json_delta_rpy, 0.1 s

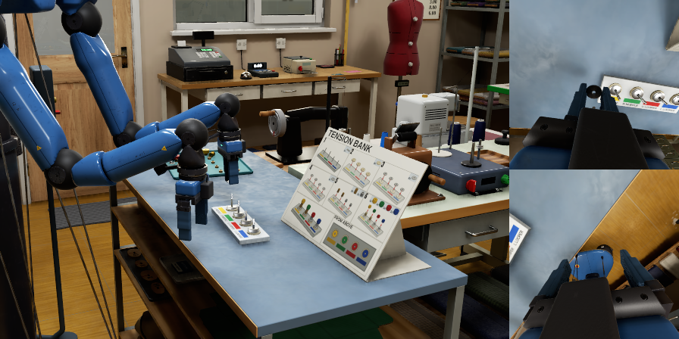R 555 -139 102, 0 0 -100, 0 -100 0, 94. L 514 279 91, 6 1 -100, 59 -81 2, 29. Base. Camera 1058 -1392 652, -26 92 -29, 96 27 1

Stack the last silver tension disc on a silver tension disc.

{"left": {"position": {"x": 5.3, "y": -15.4, "z": -1.1}, "rotation": {"roll": -0.2, "pitch": 0.5, "yaw": 0.0}, "grip": 0.25}}
